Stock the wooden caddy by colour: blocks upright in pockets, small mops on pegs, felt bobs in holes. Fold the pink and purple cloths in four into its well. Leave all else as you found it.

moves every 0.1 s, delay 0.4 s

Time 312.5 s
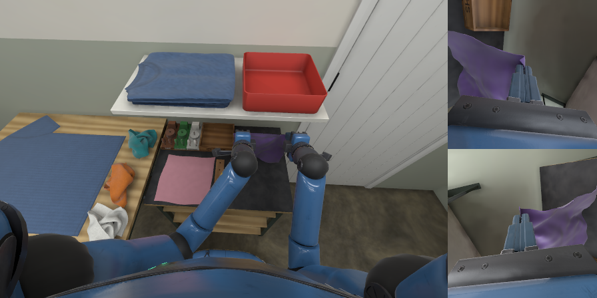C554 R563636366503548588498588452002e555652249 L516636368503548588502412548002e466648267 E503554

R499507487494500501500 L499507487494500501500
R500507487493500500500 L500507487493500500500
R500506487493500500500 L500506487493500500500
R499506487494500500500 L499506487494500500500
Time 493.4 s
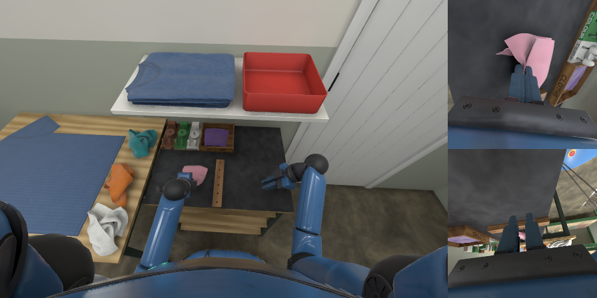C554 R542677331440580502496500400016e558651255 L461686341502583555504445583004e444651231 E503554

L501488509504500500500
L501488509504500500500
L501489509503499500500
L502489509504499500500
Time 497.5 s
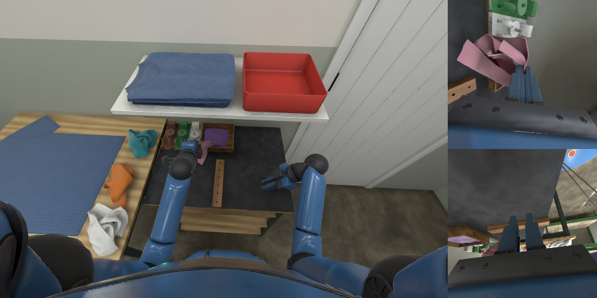C554 R542677331440580502496500400016e558651255 L467656372503552586502414552004e447652248 E503554

hold
hold
L499501499499501500500
L497502497498502500500
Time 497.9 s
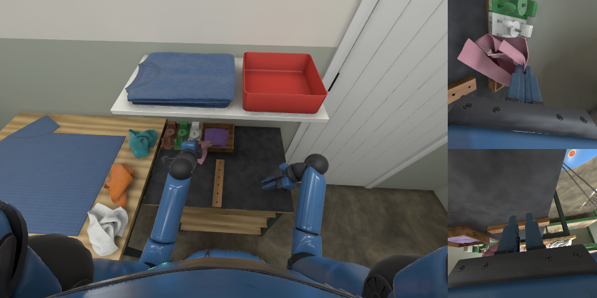C554 R542677331440580502496500400016e558651255 L467656372503552586502414552004e447652248 E503554

L494504495496504501500
L493506494495505501500
L493507494494505501500
L494506494494505501500
L493506494494505501500
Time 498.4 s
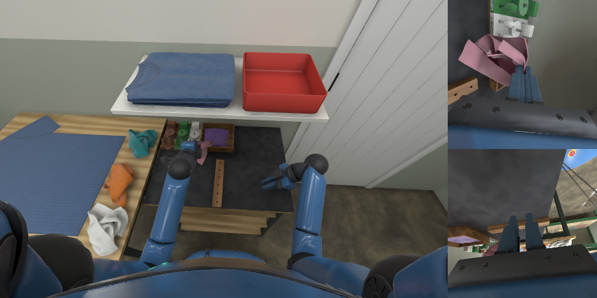C554 R542677331440580502496500400016e558651255 L467656371504553585503415553004e447652248 E503554

L493506494494505501500
L493506494494505501500
L493506493494505501500
L494508493494505501500
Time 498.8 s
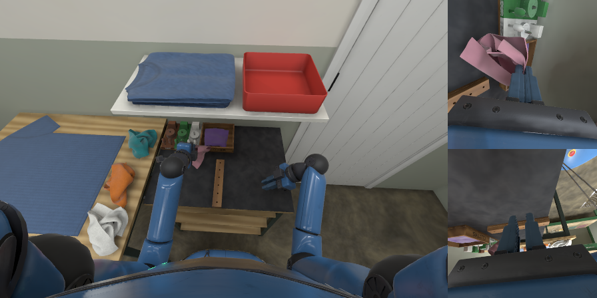C554 R542677331440580502496500400016e558651255 L464659368510560579508420560004e447652248 E503554

L495509494495504501500
L496510494495503501500
L497511494496503501500
L498511494496503501500
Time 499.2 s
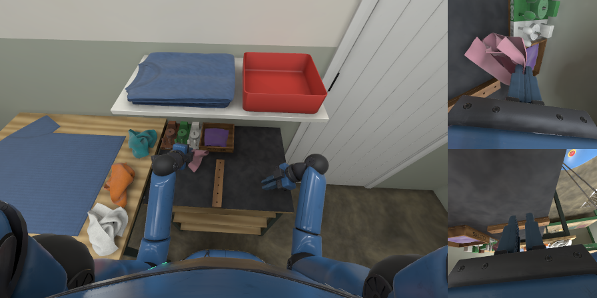C554 R542677331440580502496500400016e558651255 L461662365515567573514426566004e447652249 E503554

L498512493496502501500
L498511493497501501500
L499510493498499501500
L500510493498498501500
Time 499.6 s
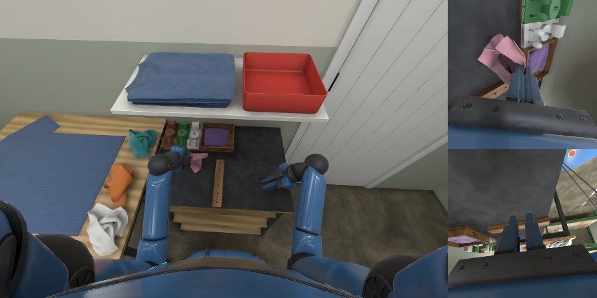C554 R542677331440580502496500400016e558651255 L459666363518572567519431570004e447652249 E503554

L501510492498498501500
L501509492498498500500
L501509491498497500500
L501509491498497501500
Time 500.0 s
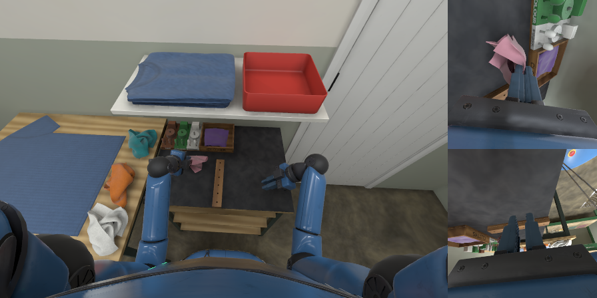C554 R542677331440580502496500400016e558651255 L458671360518575563521434573004e447652247 E503554

L501508491498497501500
L500508490497497501500
L501508490497497500500
L501508491497497500500
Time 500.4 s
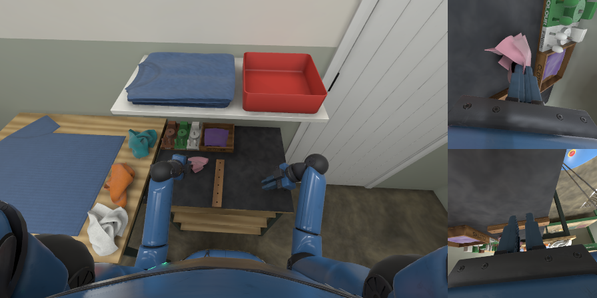C554 R542677331440580502496500400016e558651255 L459676356514578561518437576004e447652243 E503554

L501509491498497501500
L501509490498497501500
L501508490498497500500
L501508490497496500500
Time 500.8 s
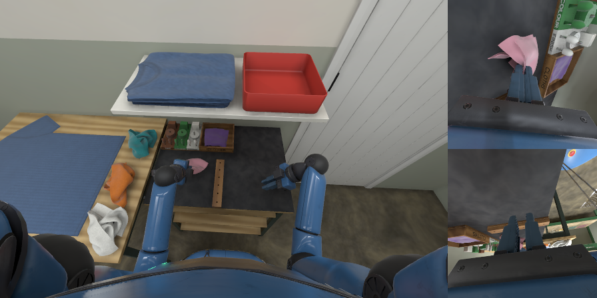C554 R542677331440580502496500400016e558651255 L459680352511580559515440579004e447652240 E503554

L500508490497496500500
L501508491498496500500
L501508491498496501500
L501508490498497501500
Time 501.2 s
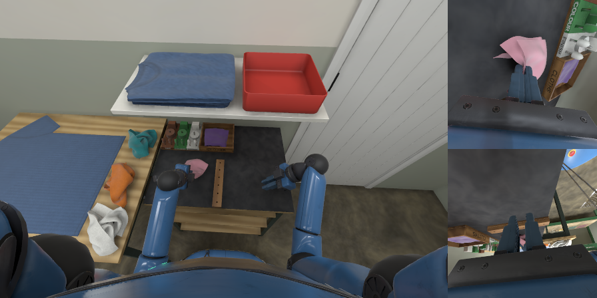C554 R542677331440580502496500400016e558651255 L460683348508582557512442581004e446652237 E503554

L501508490498497500500
L501507492498497500500
L500504494498498500500
L500502497
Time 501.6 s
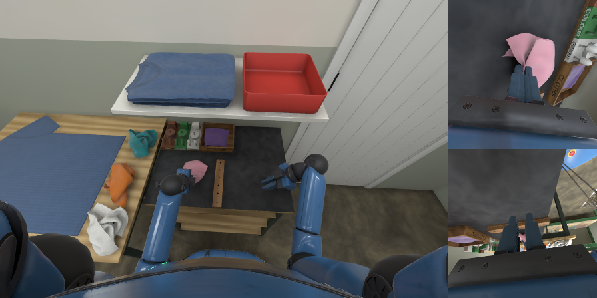C554 R542677331440580502496500400016e558651255 L460687343504584554507446584004e445651233 E503554

hold
hold
hold
L500500500500500500514
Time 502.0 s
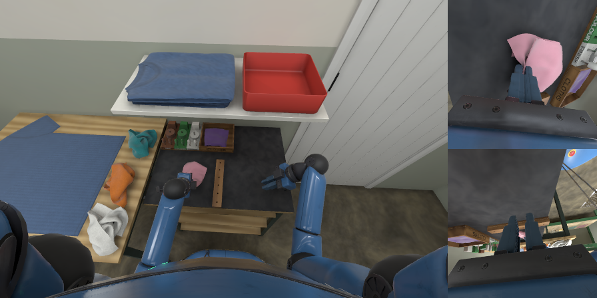C554 R542677331440580502496500400016e558651255 L460690341502585552504448585004e444651232 E503554

L500500500500499500511
hold
L500500500500500500500
hold
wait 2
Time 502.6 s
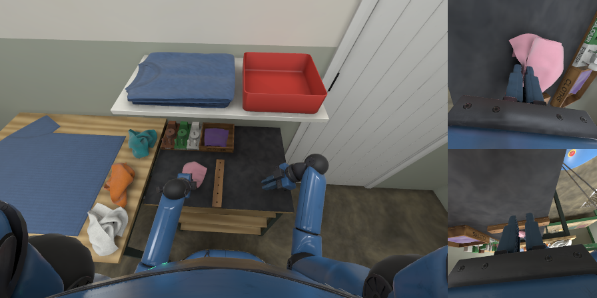C554 R542677331440580502496500400016e558651255 L460690340502585552503448585016e444651232 E503554

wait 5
L500497498
L500494496
L500494495
L500494496
L500494496
L500494496
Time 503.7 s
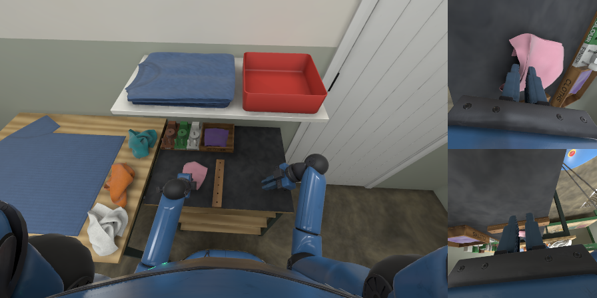C554 R542677331440580502496500400016e558651255 L460689340502585552503448585015e444651231 E503554

L499494496
L499494496
L500494496
L500494496500500500503
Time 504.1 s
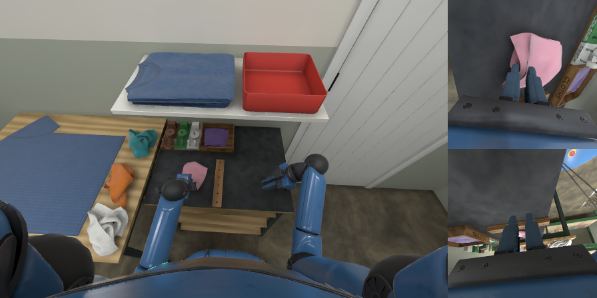C554 R542677331440580502496500400016e558651255 L460687338502585552503448585015e444651230 E503554

L500494499497500500500
L500494504495500500508
L500492508492500500500
L501491509489500501514
